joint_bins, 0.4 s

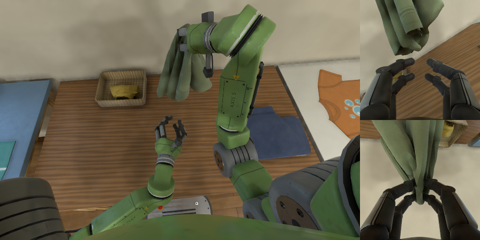R joints -12 -5 60 106 136 135 47, 544 -69 460, 77 28 -57, -24 96 14, 1, tips 18 -9 147, 18 7 146, -18 7 146, -18 -10 148. L joints -60 -38 16 114 -60 -58 155, 409 -4 192, 97 -20 -16, -26 -83 -49, 23, tips 18 20 146, 18 -19 145, -18 -19 145, -18 19 145. Torso joints 775. Base. Head -5 62. Camera 96 -5 803, 47 -4 -88, -9 -100 0

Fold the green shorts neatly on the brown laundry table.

128 128 128 128 128 128 128 0 128 128 128 128 128 128 128 128 128 128 128 128 126 134 130 118 116 120 86 65 128 131 129 128 124 129 128 124 129 128 132 129 128 128 128 128 128 128
